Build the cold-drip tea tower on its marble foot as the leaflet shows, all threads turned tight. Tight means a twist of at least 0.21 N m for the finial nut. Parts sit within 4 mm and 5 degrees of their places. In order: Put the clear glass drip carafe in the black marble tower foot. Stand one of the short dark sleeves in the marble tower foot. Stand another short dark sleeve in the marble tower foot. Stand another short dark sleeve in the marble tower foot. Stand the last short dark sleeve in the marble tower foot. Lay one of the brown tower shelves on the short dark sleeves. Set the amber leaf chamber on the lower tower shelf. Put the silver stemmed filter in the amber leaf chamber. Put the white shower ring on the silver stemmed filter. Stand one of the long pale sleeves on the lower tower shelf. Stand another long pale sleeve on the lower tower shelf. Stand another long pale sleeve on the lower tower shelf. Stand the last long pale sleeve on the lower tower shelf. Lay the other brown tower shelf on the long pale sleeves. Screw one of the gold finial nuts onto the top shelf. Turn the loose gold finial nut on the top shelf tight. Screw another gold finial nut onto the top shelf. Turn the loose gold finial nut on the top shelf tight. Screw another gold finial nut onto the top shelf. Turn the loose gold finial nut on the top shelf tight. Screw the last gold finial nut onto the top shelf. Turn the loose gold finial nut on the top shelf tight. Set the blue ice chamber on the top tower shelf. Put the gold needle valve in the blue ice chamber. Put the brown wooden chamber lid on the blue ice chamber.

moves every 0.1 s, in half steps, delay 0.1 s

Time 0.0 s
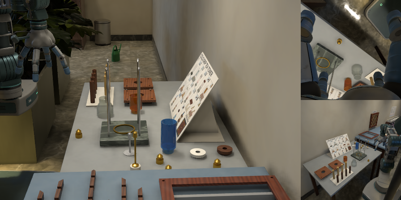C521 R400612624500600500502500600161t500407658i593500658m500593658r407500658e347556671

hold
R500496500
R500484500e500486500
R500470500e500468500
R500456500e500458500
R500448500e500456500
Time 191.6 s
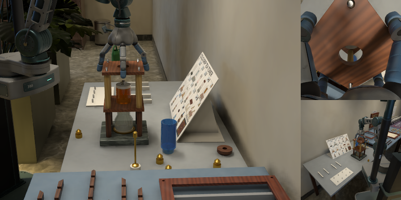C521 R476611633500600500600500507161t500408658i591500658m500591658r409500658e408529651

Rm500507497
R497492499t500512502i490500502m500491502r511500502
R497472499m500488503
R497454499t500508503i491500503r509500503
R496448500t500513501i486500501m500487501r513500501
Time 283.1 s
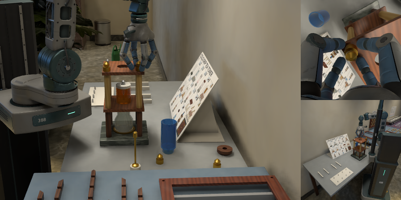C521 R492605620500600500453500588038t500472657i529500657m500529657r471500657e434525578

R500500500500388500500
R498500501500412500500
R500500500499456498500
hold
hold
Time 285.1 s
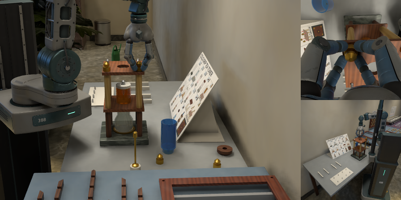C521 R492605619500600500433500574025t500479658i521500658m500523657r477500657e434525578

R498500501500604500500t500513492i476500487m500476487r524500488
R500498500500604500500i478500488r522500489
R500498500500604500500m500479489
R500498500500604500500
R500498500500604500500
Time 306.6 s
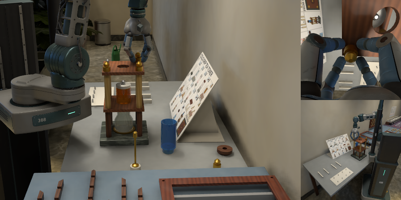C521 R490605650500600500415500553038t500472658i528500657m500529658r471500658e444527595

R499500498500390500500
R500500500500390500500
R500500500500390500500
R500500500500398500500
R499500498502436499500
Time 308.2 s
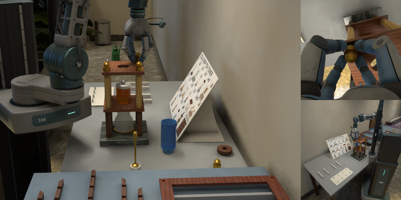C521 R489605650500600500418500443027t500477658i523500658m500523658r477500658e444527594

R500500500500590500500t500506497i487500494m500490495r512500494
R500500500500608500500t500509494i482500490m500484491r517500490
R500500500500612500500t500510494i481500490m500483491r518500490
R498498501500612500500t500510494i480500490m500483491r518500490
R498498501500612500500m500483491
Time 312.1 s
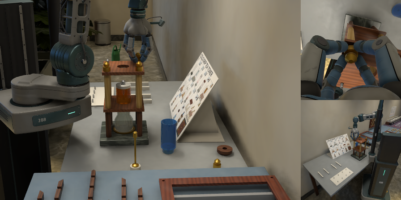C521 R490606650500600500454500411024t500479656i521500657m500522657r479500657e443526597

R499496498500434500500t500496500i504500500m500504500r496500500
R499500498500406500500t500497500m500503500
R500500500500394500500t500498501i504500500m500503500r497500500
R500500500500390500500t500498501r497500500
R500500500500390500500t500498501m500502500
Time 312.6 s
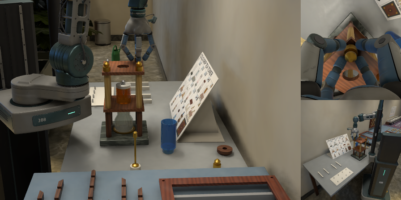C521 R490605650500600500518500402034t500474656i526500657m500527657r474500657e443526596

R499500498500390500500t500498500
R498500501500390500500
R500500500500390500500t500499500
R500500500500390500500
R500500500500390500500
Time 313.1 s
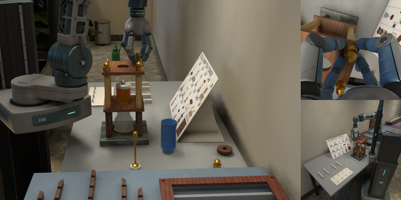C521 R490605650500600500593500464038t500472657i528500657m500528657r471500657e443526596

R500500500500390500500
R500500500500390500500
R500500500500390500500
R499500498498392501500
R499500498498392501500
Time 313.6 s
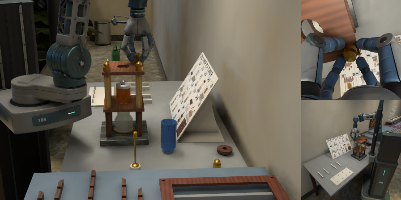C521 R490605650500600500579499561038t500471657i528500657m500528657r471500657e444526595

R500500500500390500500
R500500500500390500500
R500500500500390500500
R500500500500390500500
R500498500500390500500
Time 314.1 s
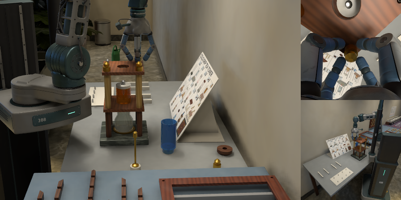C521 R490605650500600500491500600038t500471657i528500657m500528657r471500657e444527595

R498498501500390500500
R498500501500390500500
R500500500500390500500
R500500500500392500500
R499500498500392500500
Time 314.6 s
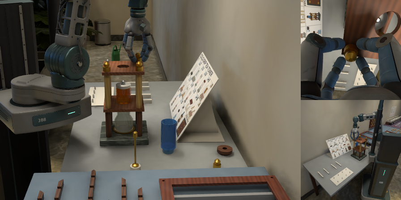C521 R490605650500600500406500535038t500471657i528500657m500528657r471500657e444527595

R499500498502390499500
R500500500502390499500
R500500500500398500500
R500500500500434500500
hold
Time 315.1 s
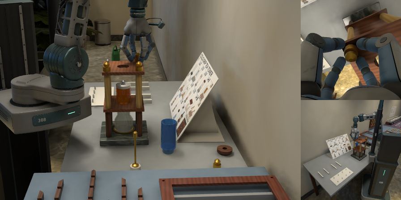C521 R489605650500600500414500449038t500471657i528500657m500528657r471500657e444527595

hold
hold
hold
hold
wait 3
R500500500500502500500t500510500i495500500m500491500r505500500
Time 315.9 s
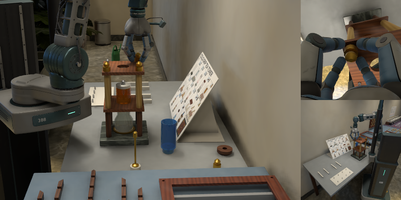C521 R489605650500600500420500440038t500471657i528500657m500528657r471500657e444527594

R500500500500506500500
R500500500500508500500t500505500m500496500
R500500500500516500500t500503500i495500500m500496500r505500500
R499500498500550500500t500499500i495500500m500501500r505500500
R499500498500588500500t500501500i499500500m500499500r501500500
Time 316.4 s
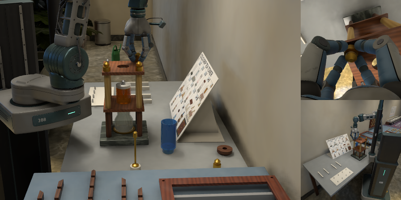C521 R490605650500600500413500450024t500479658i522500657m500522658r477500657e444527595

R500500500500608500500t500506497i494500497m500492496r506500497
R500502500500612500500t500511495i487500493m500484493r513500493
R500500500500612500500t500514493i482500490m500480490r518500490
R498498501500612500500r517500491
R500498500498612501500
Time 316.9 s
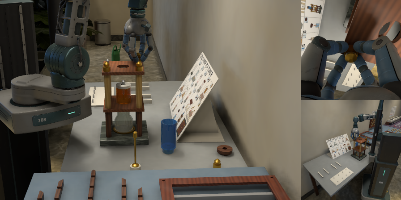C521 R490605650500600500411500545021t500480657i520500656m500520657r480500656e444527595

R500498500500612500500i484500492r516500492
R500498500500612500500
R500498500500612500500e503504498
R500498500500612500500
R500498500500612500500
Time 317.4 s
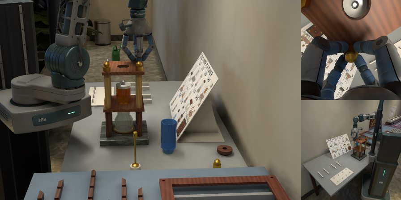C521 R489605649500600500493500600021t500480657i520500656m500520657r480500656e444527595

R500498500500612500500
R500498500500612500500
R500498500502612499500
R500498500500612500500
R500498500500612500500
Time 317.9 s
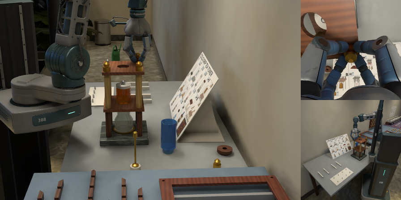C521 R489605649500600500582500557021t500480657i520500656m500520657r480500656e444527595

R500498500500612500500
R500498500502612499500
R500498500500612500500
R500498500500612500500
R500498500500612500500
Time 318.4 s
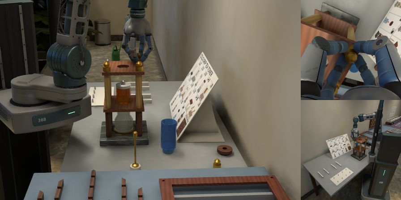C521 R489605650500600500591500458021t500480657i520500656m500520657r480500656e444526595

R500498500502612499500
R500498500500612500500
R500498500500612500500
R500498500500612500500
R500498500500612500500
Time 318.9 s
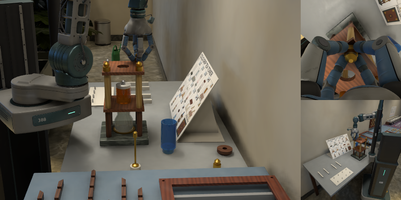C521 R489605650500600500511500401021t500480657i520500656m500520657r480500656e443526596

R500498500500606500500
R500498500500566500500
R500498500500524500500
hold
hold
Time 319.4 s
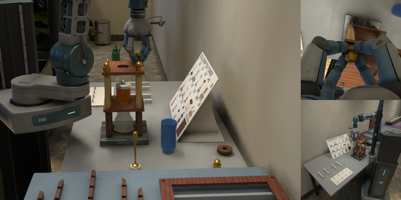C521 R490605650500600500452500413021t500480657i520500656m500520657r480500656e443525597

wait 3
Ri484499492r515499492
hold
hold
R500496500500498500500t500506497i492499496m500491495r508499496
R500496500500494500500t500499500i501500500m500501500r501500500
R500496500500482500500t500498500i502500500m500502500r498500500
R499496498500464500500t500496500i504500500m500504500r496500500
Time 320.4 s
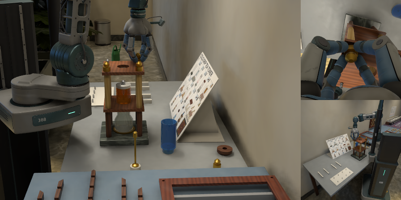C521 R490605650500600500455500411024t500479657i521500657m500522657r479500657e443525597

R499498498500434500500t500493500i507500500m500506500r493500500
R500500500500406500500r493500500
R500500500500392500500i504500501r496500501
R500500500500390500500
R499500498500390500500t500499500
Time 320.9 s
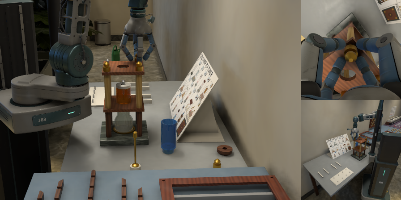C521 R490605650500600500528500404037t500472657i528500657m500528657r472500657e443526596

R500500500500390500500
R500500500500390500500
R500500500500390500500
R498500501501390502500
R498500501501390502500
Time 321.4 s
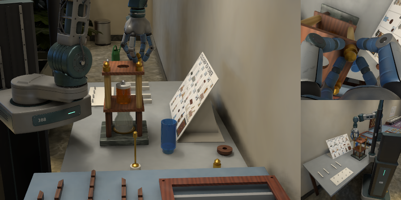C521 R490605650500600500597500474038t500471657i528500657m500528657r472500658e443526596

R499500498500392500500
R499498498500390500500
R500498500500390500500
R502500499500390500500
R500500500500390500500
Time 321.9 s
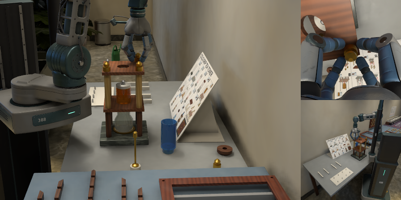C521 R489605650500600500573500568038t500471657i528500657m500528657r472500658e444526595

R498500501500390500500
R500500500500392500500
R500500500500392500500
R500500500500390500500
R500500500500390500500
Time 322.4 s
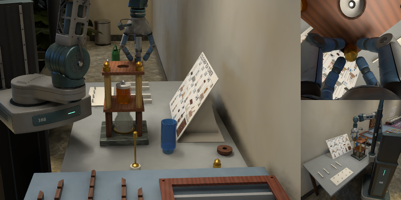C521 R489605650500600500471500596038t500471657i528500657m500528657r472500658e444527595

R500500500500390500500
R500500500502390499500
R500500500502390499500
R500500500500390500500
R498500501500390500500
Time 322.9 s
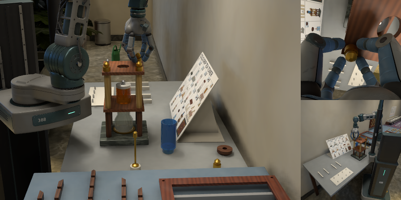C521 R490605650500600500406500535038t500471657i528500657m500528657r472500658e444527595

R498500501500390500500
R499498498500390500500
R499498498500398500500
R500500500502436499500
R500500500502476499500
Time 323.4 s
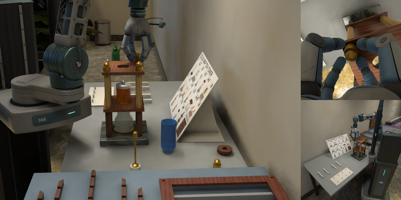C521 R489605650499600500418499443038t500471657i528500657m500528657r472500658e445527595

hold
hold
hold
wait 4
R500502500500504500500t500509500i495500500m500495500r505500500
R500502500500508500500
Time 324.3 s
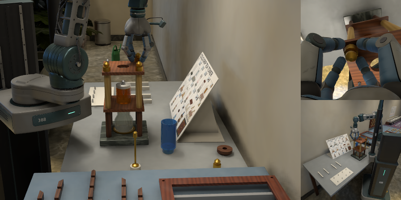C521 R489605650500600500420500440038t500471657i528500657m500528657r472500658e444527594

R499500498500508500500t500504500i495500500r505500500
R499498498500514500500t500503500i495500500m500495500r505500500
R500500500500550500500t500499500i495500500m500495500r505500500
R500500500500590500500t500502499i498500499m500498499r502500499
R500500500500608500500t500506497i492500496m500492496r508500496
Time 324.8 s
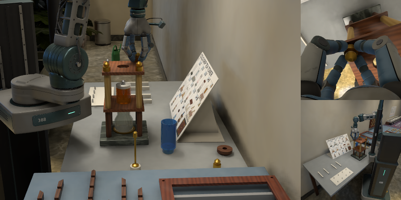C521 R489605650500600500410500457024t500478658i522500658m500522657r478500658e444527594

R500500500500612500500t500511495i484500492m500485492r515500492
R500500500498612501500t500512494i482500490m500482490r518500490
R500498500498612501500m500483491
R500498500500612500500
R500498500500612500500
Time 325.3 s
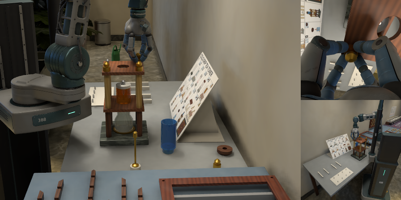C521 R490605650500600500416500554021t500480656i520500657m500520656r480500656e444527595

R500498500500612500500t500510495e501504497
R500498500500612500500
R500498500500612500500
R500498500500612500500
R500498500500612500500
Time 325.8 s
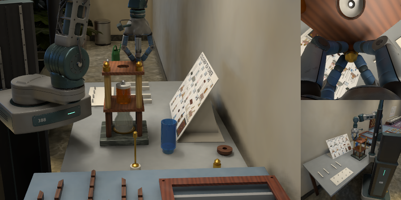C521 R490605650500600500504500600021t500480656i520500656m500520656r480500656e444527595

R500498500500612500500
R500498500500612500500
R500498500500612500500
R500498500500612500500
R500498500500612500500
